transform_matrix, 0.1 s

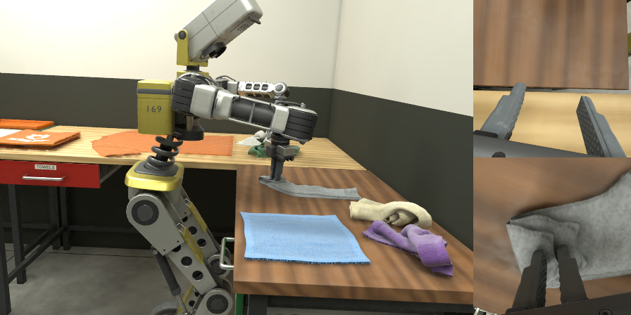R 333 16 826, -5 8 -100, 50 -86 -9, 14. L 368 291 919, -10 -46 -88, -98 22 0, 55. Base. Camera 135 -1266 1184, 5 97 -22, 100 -4 5
right matrix: 0.863 0.503 -0.048 0.333 0.506 -0.859 0.080 0.016 -0.001 -0.094 -0.996 0.826; gripper: 0.014
left matrix: -0.198 -0.975 -0.100 0.368 -0.861 0.222 -0.458 0.291 0.469 -0.004 -0.883 0.919; gripper: 0.055
base: 0.000 0.000 0.000

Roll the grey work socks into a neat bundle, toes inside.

right matrix: 0.862 0.506 0.002 0.329 0.506 -0.862 -0.005 0.022 0.000 0.005 -1.000 0.838
left matrix: -0.197 -0.975 -0.100 0.368 -0.861 0.221 -0.458 0.291 0.469 -0.004 -0.883 0.919
